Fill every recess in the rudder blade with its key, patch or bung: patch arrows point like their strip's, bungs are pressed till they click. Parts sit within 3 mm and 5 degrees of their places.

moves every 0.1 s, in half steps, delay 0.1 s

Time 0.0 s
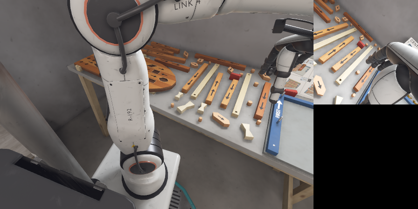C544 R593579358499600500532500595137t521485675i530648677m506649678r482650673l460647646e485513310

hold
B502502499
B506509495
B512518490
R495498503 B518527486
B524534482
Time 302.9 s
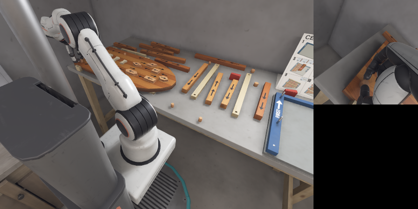C544 R367629495500600500532500595006t523546654i526582657m509564589r486561580l469559573e433545388

R504522495
R504524495
R501524494
R503522493
R504526495
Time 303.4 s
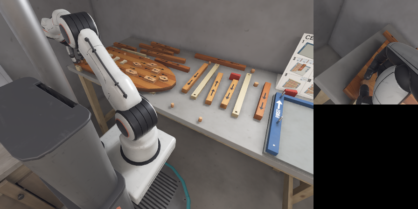C544 R367630494499600501532499595006t524546654i525582657m509564589r486561579l468559572e433545388

hold
R504526495
R504524495
R502518496
R502510496
R503504498
R503500498
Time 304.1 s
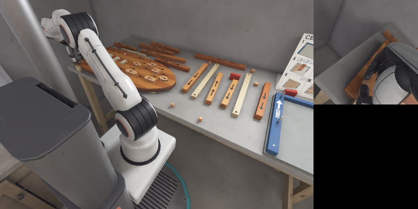C544 R367630494500600500532500595006t524546655i526582657m509564589r486561579l468559572e433545388

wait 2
Rt501512495i502488494
R502498499t500500499i500499500
Rt500499500i500501500
Rt500498500i500502500
Rt500497500i500503500
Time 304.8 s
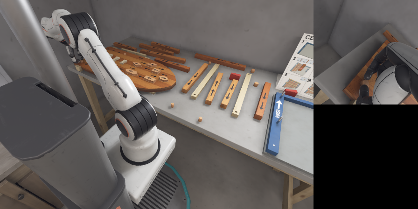C544 R367630495500600500532500595007t524545655i526582657m509564589r486561579l468559572e433545388

Rt500497500i499503500
R502490499t500493500i499510500m500499506r500500504l501498504
R503480498i499511500m500499508r500498505l501498505
R503470498t500497500m500500508r500497510l501497505
R507468496500498500500m500500508l501499506
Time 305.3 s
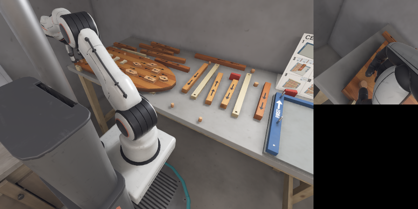C544 R367628494500600500532500595018t524538655i525592657m509563595r486560583l469557576e433545388

R521476489500494500500m500499507r500500505
R537490481500490500500i500500499m500499506r500500503l500501504
R557496470500486500500r500500503l500500503
R572498463500482500500
R579498461498482501500r500499502
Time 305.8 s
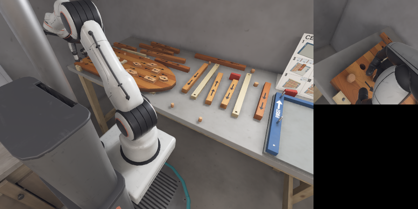C544 R377623489500600500523500597020t524538655i524595656m509562605r486558593l469556583e440536382

R578498459498482501500l501500501
R578498459499480498500
R578498459499480498500
R578498459499482498500
R577498457500482500500
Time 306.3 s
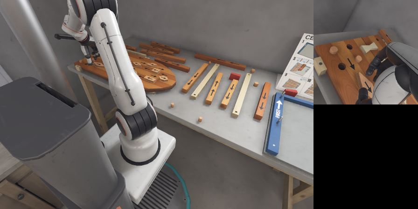C544 R398623478500600500504500600020t524538655i524595656m509562605r486557594l470556584e458521369

R579498456498480501500
R581498455497482499500
R580498454499482498500
R578500452499480498500
R580500451497480499500
